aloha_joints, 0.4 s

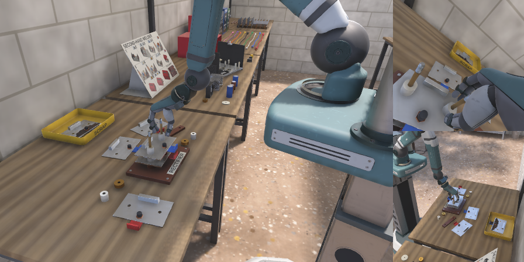R joints -8 43 129 -31 3, 520 84 100, 3 4 -100, 99 10 4, 32, tips 15 23 124, 24 70 125, 7 70 125. Torso joints 763. Base. Camera -23 687 552, 48 -73 -49, -83 -56 2
[-0.143, 0.753, 2.251, -0.548, 0.058, 0.33, 0.015, 0.023, 0.124, 0.024, 0.070, 0.125, 0.007, 0.070, 0.125, 0.763, 0.000, 0.000, 0.000]

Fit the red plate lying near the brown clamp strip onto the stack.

[-0.134, 0.545, 2.289, -0.375, 0.050, 0.33, 0.015, 0.024, 0.124, 0.024, 0.071, 0.125, 0.007, 0.070, 0.125, 0.763, 0.000, 0.000, 0.000]
